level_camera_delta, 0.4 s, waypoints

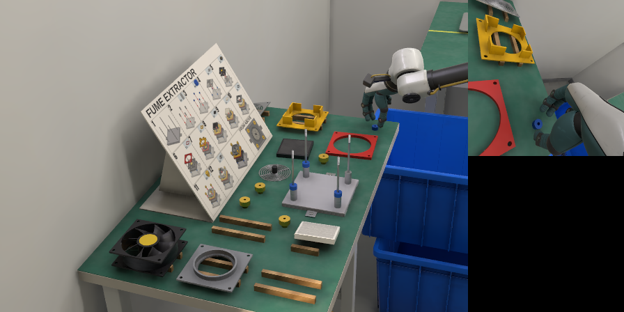R 342 863 1644, 0 100 0, -39 0 92, 32, tips 15 23 124, 24 70 125, 6 70 125, -10 40 66, -21 39 60. Base. Camera 893, -3 50 86, 100 6 0

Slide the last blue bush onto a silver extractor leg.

R500516499t500500500i500500500m500500500r500500500l500500500 B500500500
